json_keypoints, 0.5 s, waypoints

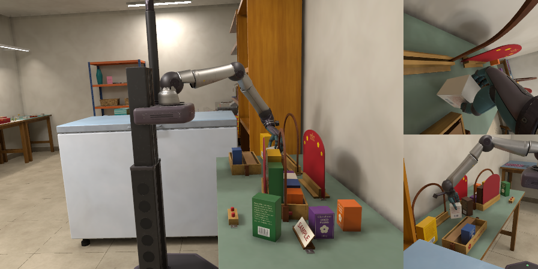R 588 211 133, -24 -24 -94, 70 -72 0, 54, tips 15 12 125, 21 80 125, 4 80 126, -13 80 122, -27 76 109. Base. Camera 330 -1430 523, -9 98 -17, 100 8 -5
{"arm": {"points": [616.9, 240.3, 245.6, 561.9, 237.7, 132.9, 613.2, 184.9, 133.1], "thumb": [15.3, 11.7, 124.6], "index": [21.2, 80.5, 125.5], "middle": [3.8, 80.2, 125.7], "ring": [-12.6, 80.2, 121.9], "little": [-27.1, 76.4, 109.2]}, "base": [0.0, 0.0, 0.000]}

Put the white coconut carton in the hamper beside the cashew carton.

{"arm": {"points": [598.4, 230.7, 292.4, 549.7, 243.1, 179.6, 570.4, 188.3, 179.8], "thumb": [14.5, 20.1, 124.3], "index": [21.1, 76.2, 125.1], "middle": [3.8, 76.3, 125.1], "ring": [-12.4, 79.3, 121.7], "little": [-27.2, 76.2, 109.2]}}
